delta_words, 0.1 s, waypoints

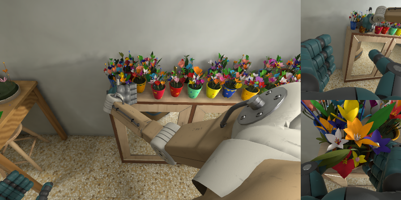R -154 644 731, 3 49 87, 100 -2 -2, 66, tips 0 -47 180, 43 45 184, 14 45 184, -14 45 184, -43 45 184. L -413 622 200, 24 3 97, 96 -16 -23, 91, tips 0 60 180, 43 -57 184, 14 -57 184, -14 -57 184, -43 -57 184. Camera 1554, 0 70 71, 100 0 0

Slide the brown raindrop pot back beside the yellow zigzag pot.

R left 1 down 3 near 1 ccw 1 close 15t500514498i500494499m500494499r500494499l500494499 L up 1 near 1 tipaway 0 open 1t500501500i500500500m500500500r500500500l500500500
